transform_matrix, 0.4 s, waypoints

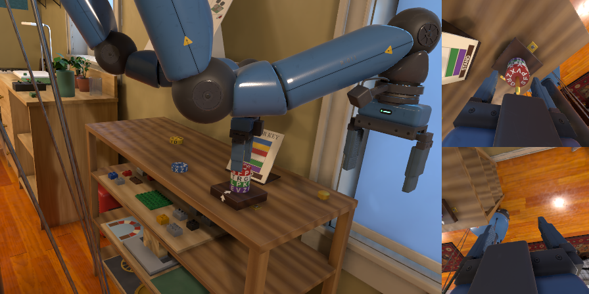R 452 -451 206, 0 0 -100, 0 -100 0, 94. L 473 -97 103, 0 0 -100, -86 -52 0, 72. Base. Camera -98 -678 399, 62 72 -31, 77 -63 8
right matrix: 1.000 0.000 0.001 0.452 0.000 -1.000 -0.001 -0.451 0.001 0.001 -1.000 0.206; gripper: 0.094
left matrix: 0.517 -0.856 0.002 0.473 -0.856 -0.517 -0.003 -0.097 0.003 0.000 -1.000 0.103; gripper: 0.072
base: 0.000 0.000 0.000

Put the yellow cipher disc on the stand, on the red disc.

right matrix: 1.000 0.000 0.002 0.452 0.000 -1.000 -0.001 -0.451 0.002 0.001 -1.000 0.207
left matrix: 0.744 -0.660 0.101 0.501 -0.663 -0.748 -0.005 0.047 0.079 -0.063 -0.995 0.109
